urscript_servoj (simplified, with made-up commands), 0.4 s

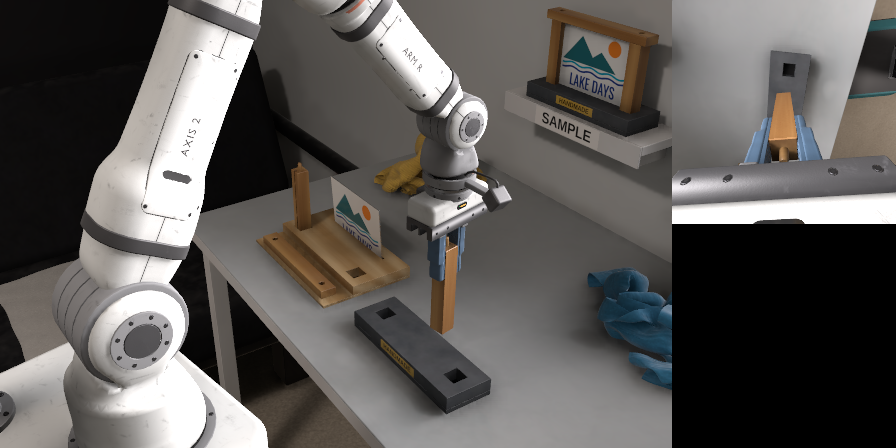R joints 7 22 117 1 41 83, 515 -51 195, 1 1 -100, -100 1 -1, 23. Torso joints 546. Base. Camera -210 -666 796, 57 66 -49, 75 -66 -3
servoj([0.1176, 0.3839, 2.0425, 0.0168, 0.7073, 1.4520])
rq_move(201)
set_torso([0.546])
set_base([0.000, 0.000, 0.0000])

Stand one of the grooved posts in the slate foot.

servoj([0.1972, 0.4015, 2.0624, 0.0070, 0.6725, 1.5648])
rq_move(251)
set_base([0.000, 0.000, 0.0001])
